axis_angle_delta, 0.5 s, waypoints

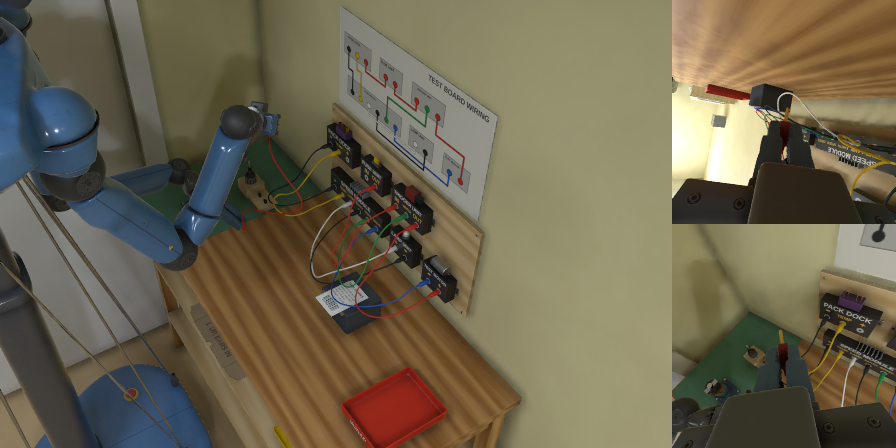R 587 -3 444, 62 56 -54, 67 -74 0, 10. L 489 36 119, 41 -79 -46, 89 46 0, 10. Base. Camera -57 -1310 1437, 40 62 -68, 84 -54 0

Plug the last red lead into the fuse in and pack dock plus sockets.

right position: 3.2 -6.0 -7.4; rotation: -0.25 0.39 -0.89 21.5; gripper: 0.0
left position: -0.3 0.1 1.5; rotation: 0.61 0.22 -0.76 20.0; gripper: 0.0
base: 0.0 0.0 0.0
